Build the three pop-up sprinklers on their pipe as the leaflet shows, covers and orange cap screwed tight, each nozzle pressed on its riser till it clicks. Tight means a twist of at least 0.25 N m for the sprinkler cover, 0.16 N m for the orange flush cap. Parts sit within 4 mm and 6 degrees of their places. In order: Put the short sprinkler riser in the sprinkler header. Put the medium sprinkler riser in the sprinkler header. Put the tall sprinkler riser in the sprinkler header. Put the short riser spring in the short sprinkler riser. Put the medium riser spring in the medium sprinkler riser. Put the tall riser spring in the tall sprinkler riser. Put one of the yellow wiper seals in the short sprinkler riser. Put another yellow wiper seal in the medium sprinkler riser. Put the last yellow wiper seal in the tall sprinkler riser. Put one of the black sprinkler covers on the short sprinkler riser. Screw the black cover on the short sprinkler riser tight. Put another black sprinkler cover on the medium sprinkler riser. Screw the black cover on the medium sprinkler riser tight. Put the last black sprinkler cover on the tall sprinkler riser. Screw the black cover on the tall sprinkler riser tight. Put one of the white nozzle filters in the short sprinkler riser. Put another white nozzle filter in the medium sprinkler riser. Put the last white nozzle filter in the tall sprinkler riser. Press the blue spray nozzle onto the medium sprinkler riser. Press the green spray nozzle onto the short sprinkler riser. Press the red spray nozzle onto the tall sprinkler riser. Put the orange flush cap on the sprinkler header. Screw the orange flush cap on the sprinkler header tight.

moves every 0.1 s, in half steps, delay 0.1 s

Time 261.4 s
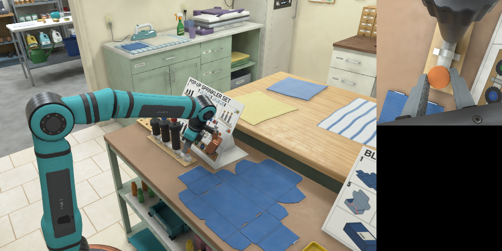C530 R492681519467593516542500591031

R498502500500594500500
R498502500500630498500
R498502498498636500500
R498502498498630500500
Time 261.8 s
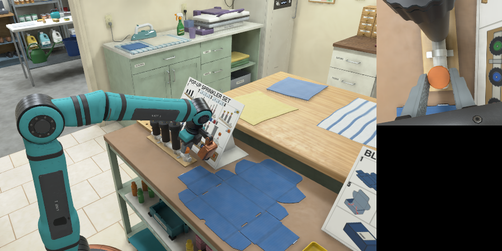C530 R492681519477593529577499563031

R498502498498622502500
R498502500500612502500
R498502500500606502500
R498502500502598502500
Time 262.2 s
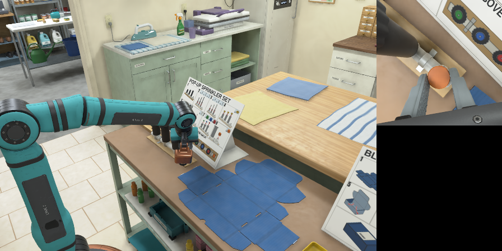C530 R492681519504593536600499491031

R498502500502572502500
hold
hold
hold
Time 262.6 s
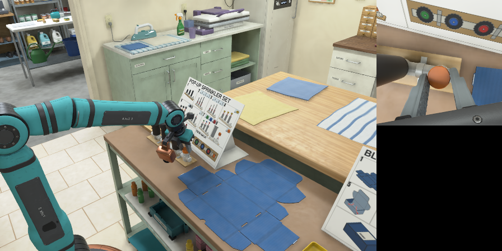C530 R492681519521593531585499447031

hold
R498498498500500500500
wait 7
R498498498500500500510
R498498498500500500509
hold
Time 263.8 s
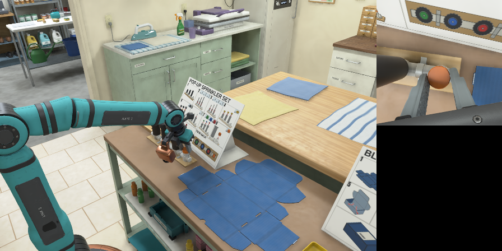C530 R492681519521593531584499446032

hold
R498496500500496500500
R498498500500472502500
R500500500500442502500
R500502500500416502500
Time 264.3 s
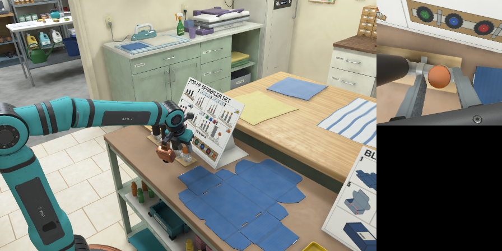C530 R492681519519593531587499450040

R500500500500400500500
R498498500500392500500
R498496498500382500500
R498496498500374500500
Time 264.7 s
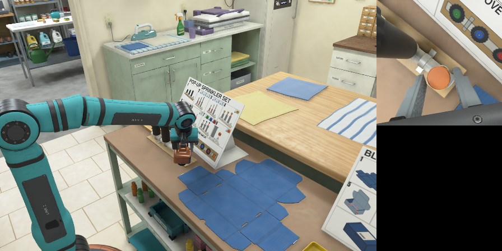C530 R492681519499593536600500505040

R498496498500368500500
R498496498500368500500
R498496500500398502500
R498498500500444502500
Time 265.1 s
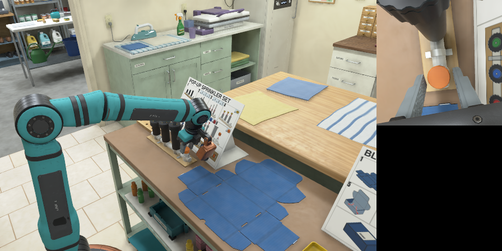C530 R492681519474593524567500574040

hold
hold
hold
hold
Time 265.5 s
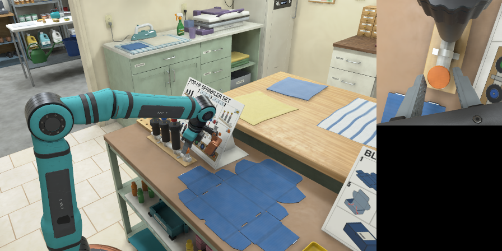C530 R492681519468593517547500589040

hold
hold
hold
R496496500
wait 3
R498498500500500500478
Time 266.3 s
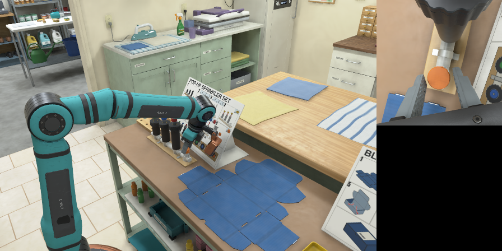C530 R492681519468593517547500588040

hold
R498498500
hold
R498498500500512500500
R498498500500552498500
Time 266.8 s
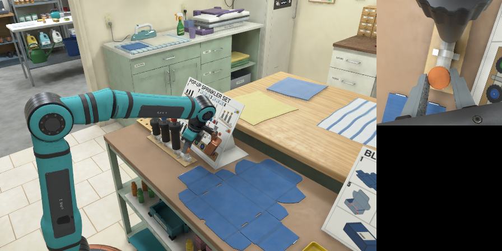C530 R492681519467593517547500588031

R498498500500596498500
R498498500500624500500
R498498500500628500500
R498498498500624500500
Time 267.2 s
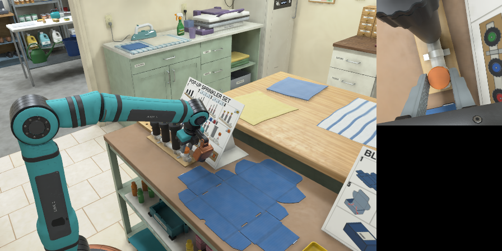C530 R492681519482593532587500549031

R498498498500620500500
R498498498500612502500
R498498498502606502500
R498498498502584502500
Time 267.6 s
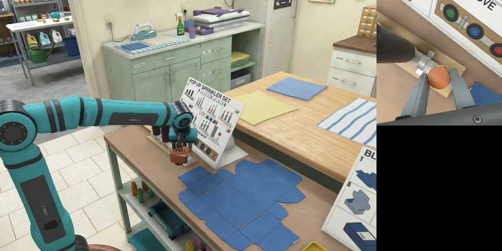C530 R492681519509593535598499479031

R496498500502552502500
hold
hold
hold
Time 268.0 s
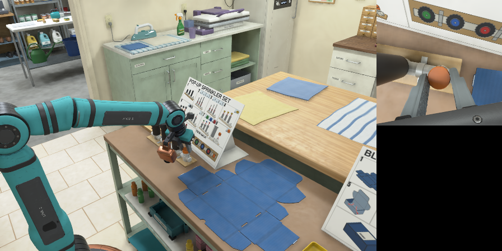C530 R492681519519593531587499450031

R498498498502500502510
R498498498502500502509
R498498498500496502500
R498498500500468500500
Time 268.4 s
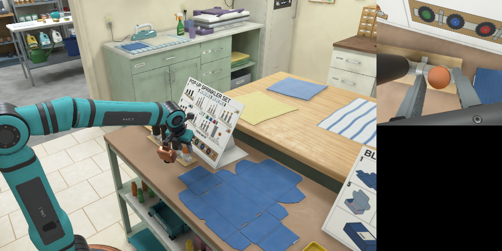C530 R492681519519593532587500450040

R498498500500436500500
R500498500500408500500
R500498498500394500500
R500498500500384500500
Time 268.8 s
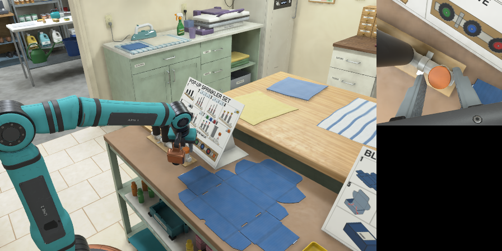C530 R492681519505593536599500487040

R498498498500378500500
R498498500500372500500
R498498498500370500500
R498498498500380500500
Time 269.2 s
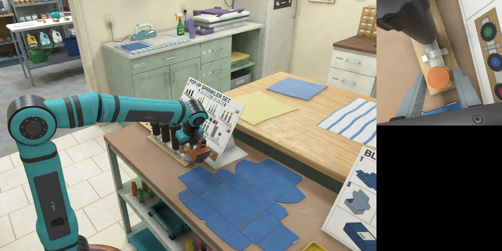C530 R492681519479593529581500559040

R498498498500420502500
R496496498500462502500
R496496498
hold
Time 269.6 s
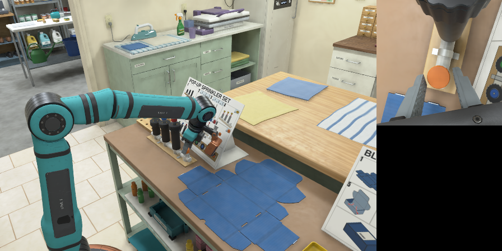C530 R492681519467593517547500588040

hold
R498498500500500500478
R498498500
hold
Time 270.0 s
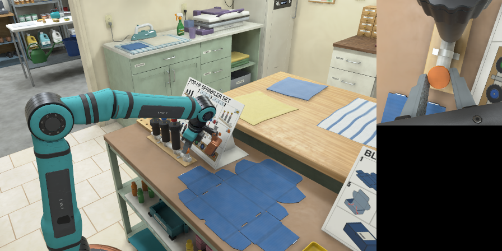C530 R492681519467593517546500589031

hold
R498498500500510498500
R498498500500550498500
R498498500500592498500
R498498500500622500500
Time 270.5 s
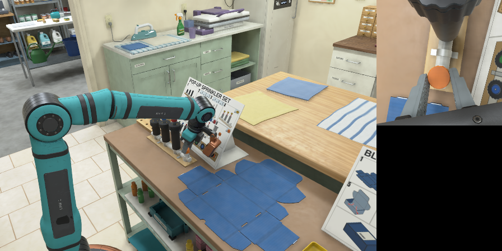C530 R492681519471593522560500580031

R498498500500628500500
R498498500500626500500
R498498500500620500500
R498498500500612500500
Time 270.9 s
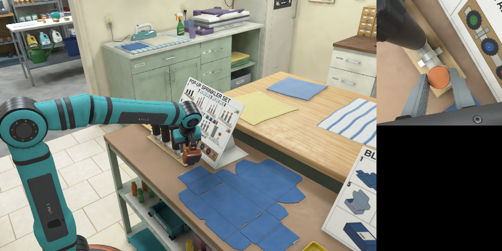C530 R492681519495593536599499515031

R498498500502606500500
R498498500502588502500
R498498500502556500500
hold
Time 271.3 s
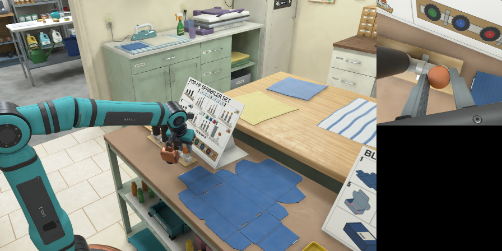C530 R492681519517593532589499455031

hold
hold
R498498498500500500500
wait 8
R498498498500500500510
R498498498500500500509
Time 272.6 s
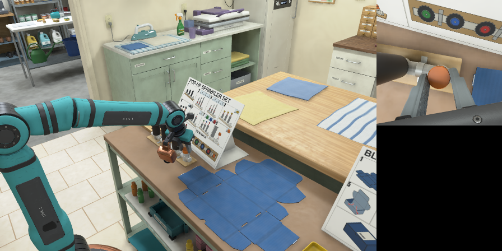C530 R492681519519593531587499450031

hold
hold
R498496500502486500500
R498498500502458502500
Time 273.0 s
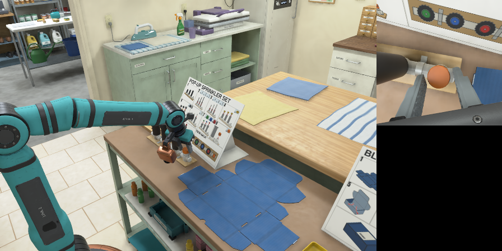C530 R492682519519593531587499450040

R500498500500432502500
R500498500500412500500
R500498500500398500500
R498498500500386500500
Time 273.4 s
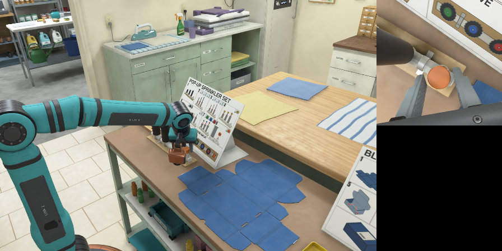C530 R492682519504593536599500490040

R498498500500378500500
R498498500500374500500
R498498498500372500500
R498498498500384500500
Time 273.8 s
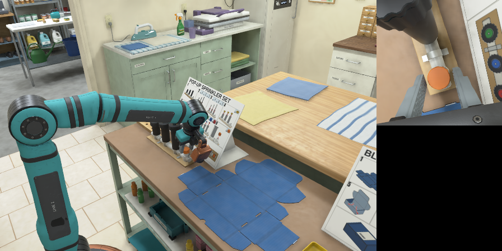C530 R492681519481593531585500552040

R498498500500422502500
hold
hold
hold
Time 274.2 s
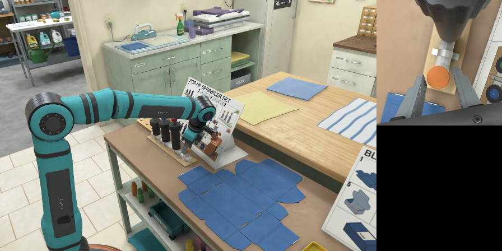C530 R492681519467593517546500589040

hold
R498498500500500500478
hold
hold
hold
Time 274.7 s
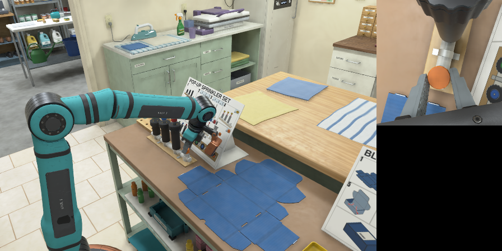C530 R492681519467593517546500589031

R498498500500514498500
R498498500500554498500
R498498500500596498500
R498498500500622498500
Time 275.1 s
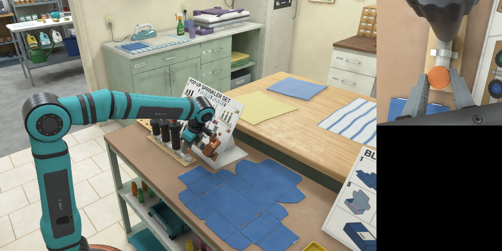C530 R492681519471593522561500579031

R498498500500628500500
R498498500500624500500
R498498500500620500500
R498498500500612502500
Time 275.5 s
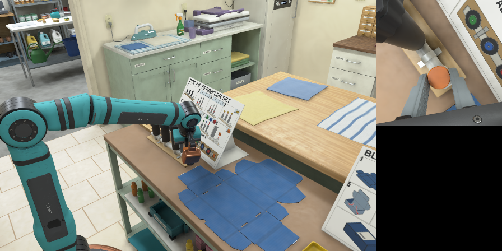C530 R492682519496593536599499513031

R498498500502606502500
R498498500502586502500
R498498500502552500500
hold
